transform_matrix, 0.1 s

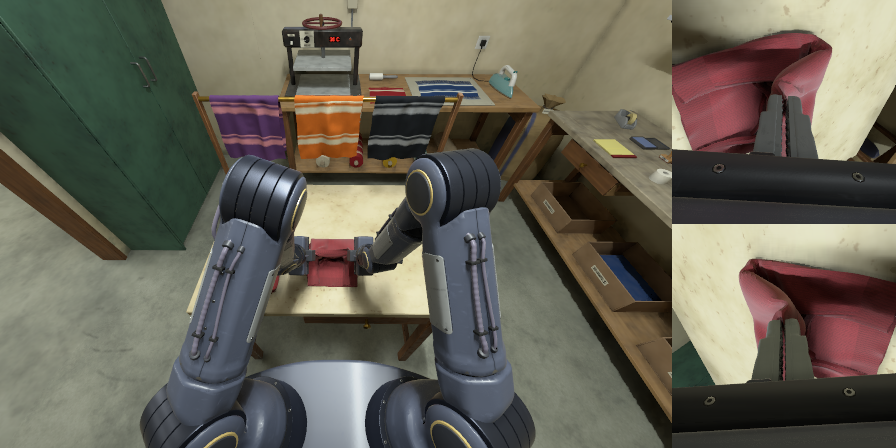R 506 -62 899, 57 20 -80, -82 1 -58, 2. L 507 87 898, 56 -22 -80, 82 -1 57, 3. Base. Head 0 50. Camera 50 0 1600, 64 0 -77, 0 -100 0
right matrix: 0.109 -0.817 0.566 0.506 -0.979 0.009 0.202 -0.062 -0.170 -0.576 -0.800 0.899; gripper: 0.002
left matrix: 0.130 0.820 0.557 0.507 0.976 -0.007 -0.218 0.087 -0.175 0.572 -0.801 0.898; gripper: 0.003
base: 0.000 0.000 0.000
head: 0.000 0.872

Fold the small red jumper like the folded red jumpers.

right matrix: 0.122 -0.767 0.630 0.493 -0.979 0.010 0.202 -0.061 -0.161 -0.641 -0.750 0.885; gripper: 0.001
left matrix: 0.146 0.768 0.624 0.495 0.977 -0.011 -0.215 0.088 -0.158 0.640 -0.752 0.883; gripper: 0.001
head: 0.002 0.871
